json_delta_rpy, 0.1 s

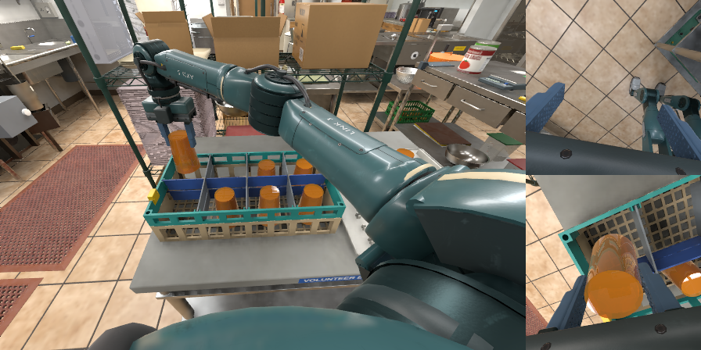R 630 -116 209, 0 0 -100, -63 -77 0, 58. L 374 433 257, 0 0 -100, 0 -100 0, 110. Base. Head -33 42. Camera 99 -46 517, 62 -41 -67, -55 -84 0

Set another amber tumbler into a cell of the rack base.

{"right": {"position": {"x": 0.6, "y": 0.0, "z": -17.1}, "grip": 0.47}}
